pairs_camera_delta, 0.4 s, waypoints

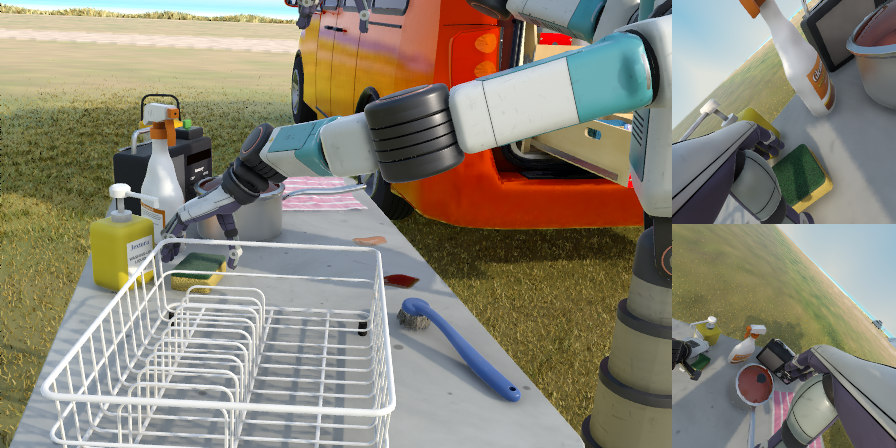R -7 -350 1164, -4 95 31, -95 -13 27, 93, tips 15 -10 122, 21 103 119, 4 105 123, -13 105 119, -28 101 98. L -222 53 1103, -11 94 32, 98 15 -11, 87, tips 15 3 122, 21 -98 120, 4 -99 123, -12 -99 120, -28 -97 101. Camera 445, 4 -95 -31

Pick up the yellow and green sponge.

R: position x=+1 y=+0 z=-1 | L: position x=-3 y=+19 z=+6 rotation rx=-0.9 ry=+1.2 rz=-3.6 grip=-14 thumb thumb_x=+0 thumb_y=-5 thumb_z=+0 index index_x=+0 index_y=+18 index_z=+3 middle middle_x=+0 middle_y=+5 middle_z=+0 ring ring_x=+0 ring_y=+5 ring_z=+0 little little_x=+0 little_y=+1 little_z=+1
